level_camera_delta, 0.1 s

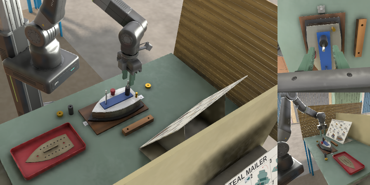R 19 883 980, 0 100 0, 59 0 -80, 38. Base. Camera 1036, 5 70 71, 100 -7 0

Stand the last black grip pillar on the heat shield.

R471466493500500500500
